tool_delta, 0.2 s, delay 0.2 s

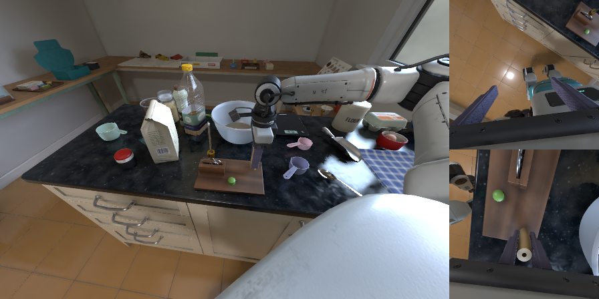R 110 401 379, 0 100 0, 5 0 100, 24. L -243 38 -23, 0 100 0, 85 0 53, 128. Base. Head -32 42. Camera 1350, 0 67 74, 100 0 0

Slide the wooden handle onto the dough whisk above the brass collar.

R500500482500500500476 E501500
